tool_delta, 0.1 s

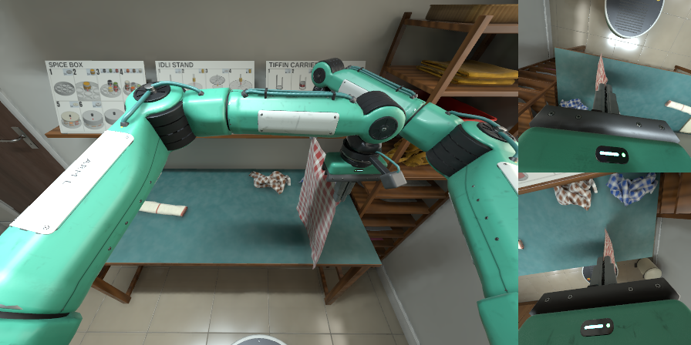R 199 353 591, 0 100 1, 100 0 1, 2. L 200 351 299, 1 100 0, -100 1 -1, 2. Base. Head 0 42. Camera 1597, 0 67 74, 100 0 0

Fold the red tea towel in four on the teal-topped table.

R500502500500500500498 L500499500500500500498 B500500500
